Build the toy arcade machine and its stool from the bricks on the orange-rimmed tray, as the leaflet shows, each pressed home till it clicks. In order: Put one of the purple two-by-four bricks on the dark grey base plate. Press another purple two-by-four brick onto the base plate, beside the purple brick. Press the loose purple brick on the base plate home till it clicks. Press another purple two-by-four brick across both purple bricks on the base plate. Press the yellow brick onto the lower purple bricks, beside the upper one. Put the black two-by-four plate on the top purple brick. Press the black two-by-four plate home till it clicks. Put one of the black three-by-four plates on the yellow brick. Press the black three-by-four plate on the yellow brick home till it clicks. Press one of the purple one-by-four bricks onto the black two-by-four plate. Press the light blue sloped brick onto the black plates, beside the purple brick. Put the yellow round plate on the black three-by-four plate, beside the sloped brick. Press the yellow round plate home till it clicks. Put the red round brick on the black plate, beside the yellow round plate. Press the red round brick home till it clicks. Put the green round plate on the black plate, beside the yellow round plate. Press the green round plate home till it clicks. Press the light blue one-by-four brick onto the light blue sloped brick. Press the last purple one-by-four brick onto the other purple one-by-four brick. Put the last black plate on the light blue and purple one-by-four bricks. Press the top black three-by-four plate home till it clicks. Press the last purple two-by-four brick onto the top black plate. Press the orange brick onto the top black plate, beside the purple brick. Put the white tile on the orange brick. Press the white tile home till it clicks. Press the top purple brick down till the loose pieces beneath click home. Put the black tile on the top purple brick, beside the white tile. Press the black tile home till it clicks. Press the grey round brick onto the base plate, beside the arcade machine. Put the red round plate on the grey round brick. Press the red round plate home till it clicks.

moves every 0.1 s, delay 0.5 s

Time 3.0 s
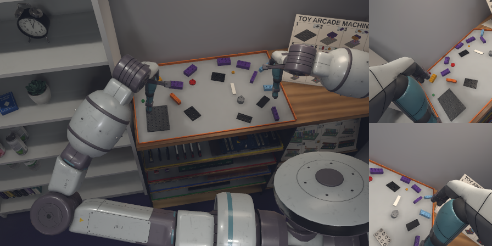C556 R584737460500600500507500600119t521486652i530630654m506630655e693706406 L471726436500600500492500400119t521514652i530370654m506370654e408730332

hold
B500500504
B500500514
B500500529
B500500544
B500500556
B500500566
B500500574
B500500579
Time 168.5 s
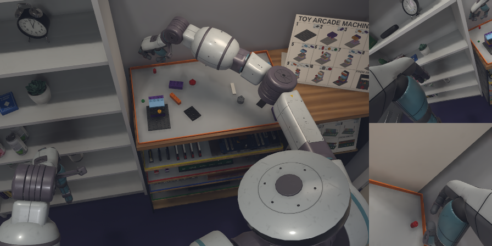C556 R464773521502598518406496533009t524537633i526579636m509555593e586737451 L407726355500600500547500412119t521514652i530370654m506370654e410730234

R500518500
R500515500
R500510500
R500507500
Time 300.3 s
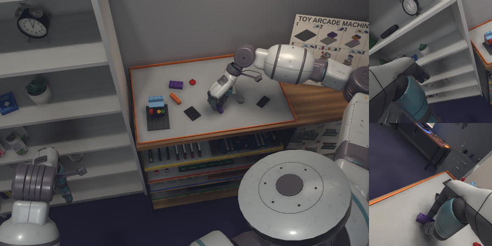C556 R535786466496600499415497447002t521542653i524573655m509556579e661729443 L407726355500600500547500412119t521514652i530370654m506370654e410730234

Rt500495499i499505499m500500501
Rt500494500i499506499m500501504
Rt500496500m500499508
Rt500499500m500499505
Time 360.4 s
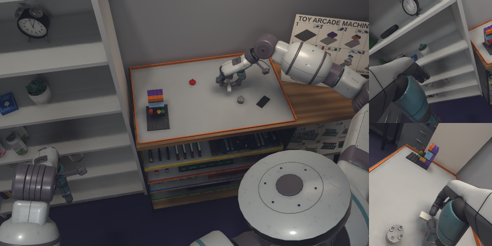C556 R544782489496600501400496508001t524542634i527572636m509555579e672739438 L408726355500600500547500412119t521514652i530370654m506370654e410730234

R462486484501520501500
R462486484501520500500
R462487484501520500500e463485512
R462487484501520500500e460483511
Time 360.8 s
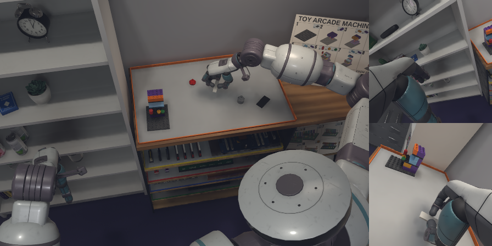C556 R529776483497600502406496535001t524542634i527572636m509555579e665733442 L407726355500600500547500412119t521514652i530370654m506370654e410730234

R462487483501519500500e456482510
R462486484500519500500
R463488484500520500500
R462487484501520500500
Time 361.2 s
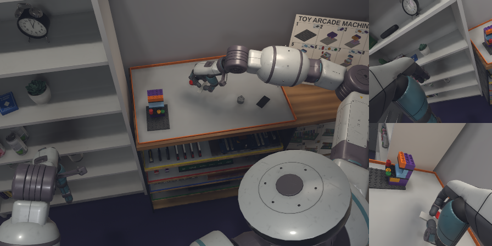C556 R514771477497600503420496559001t524542634i527572636m509555579e652728447 L407726355500600500547500412119t521514652i530370654m506370654e410730234

R462487483501520499500e443482503
R462487483501520499500e442480500
R463487484501520499500e443482497
R465488485501519500500e443484494
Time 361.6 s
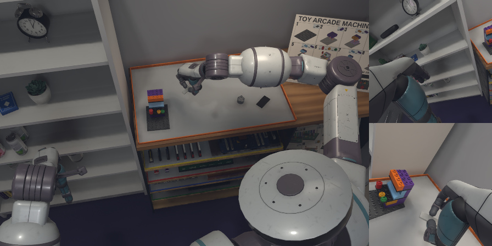C556 R499765471497600503439496579001t524542634i527572636m509555579e633722451 L407726355500600500547500412119t521514652i530370654m506370654e410730234

R467491486500517500500e447486492
R472495487500514499500
R477498490500512499500
R484501493501509500500
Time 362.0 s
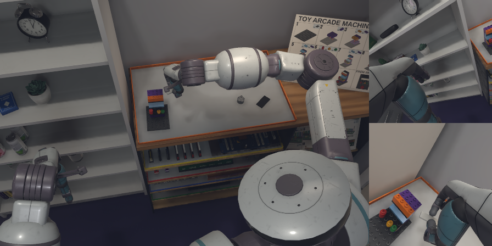C556 R484760465498600504463496593001t524542634i527572636m509555579e611715452 L407726355500600500547500412119t521514652i530370654m506370654e410729234

R490505496501505500500
R496504498500502500500
R499502500500501500500
hold
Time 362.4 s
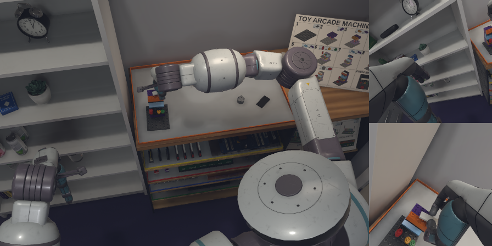C556 R472757460500600504483496598001t524542634i527572636m509555579e592711449 L407726355500600500547500412119t521514652i530370654m506370654e410729233

hold
hold
R500501500499502499500
R500503501497503499500
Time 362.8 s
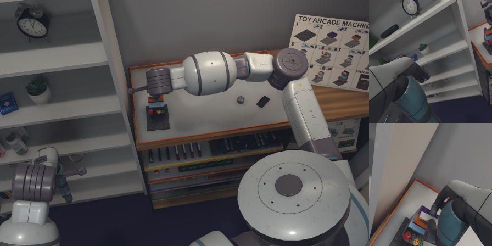C556 R470759459500600504488496599001t524542634i527572636m509555579e588711449 L407726355500600500547500412119t521514652i530370654m506370654e410730234

R499505501496504499500
R499505501497504499500
R499504500497504498500
R500503500498503499500
R500503500498502499500
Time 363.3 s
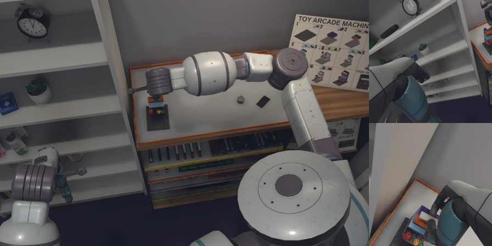C556 R470759459501600503490497599001t524542634i527572636m509555579e587712449 L408726355500600500547500412119t521514652i530370654m506370654e410730234

R500503500
R500503500
R500504501500501500500
R501504501
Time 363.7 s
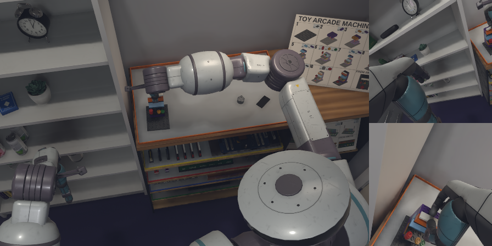C556 R469761459502600499495502600001t524542634i527572636m509555579e585713448 L407726355500600500547500412119t521514652i530370654m506370654e410730234

R501504502
hold
hold
hold
